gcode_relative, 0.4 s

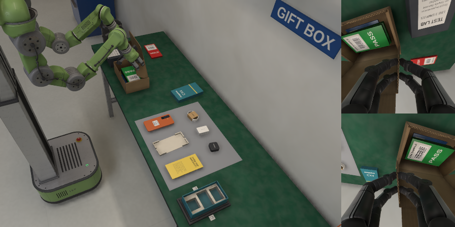R 590 -93 196, 46 7 -89, -24 97 -5, 0, tips 18 -7 146, 18 6 145, -18 7 146, -18 -6 146. L 595 149 196, 46 -9 -89, 27 96 5, 0, tips 18 7 146, 18 -6 146, -18 -6 146, -18 7 146. Base. Camera 158 -1273 1133, 34 59 -73, 90 -44 5

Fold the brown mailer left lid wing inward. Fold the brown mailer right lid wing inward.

T1 G91 G1 X-26.4 Y11.0 Z-21.3 A5.7 B-14.0 C-14.3 S0.0
T2 G91 G1 X-26.5 Y-9.4 Z-22.3 A-6.4 B-13.4 C14.4 S0.0
